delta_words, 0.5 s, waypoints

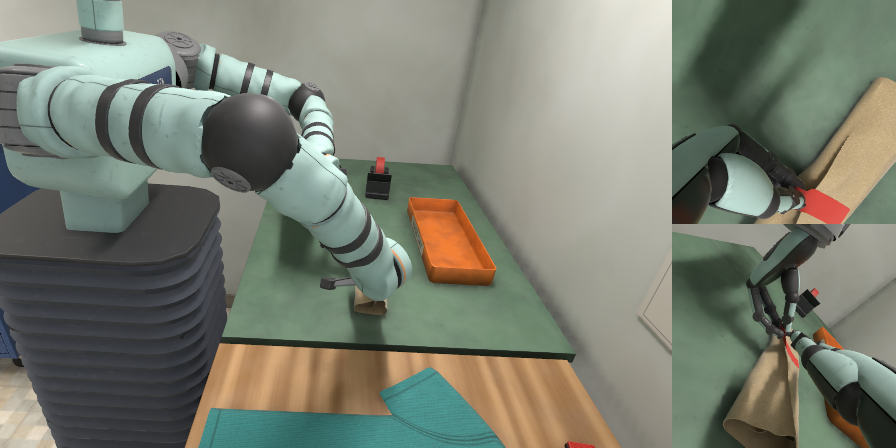R 97 499 628, 3 98 20, 18 -21 96, 25, tips 47 87 62, 23 121 81, 3 129 85. L 72 484 749, 81 57 -11, 57 -82 -7, 0, tips 12 -34 105, 18 -42 106, 3 -41 105. Base. Camera 1357, 3 49 87, 100 -6 0

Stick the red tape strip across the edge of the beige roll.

R away 6 tipaway 0 close 1t500500500i500500500m500500500 L left 2 down 12t501492497i499506498m500502500 B500500500
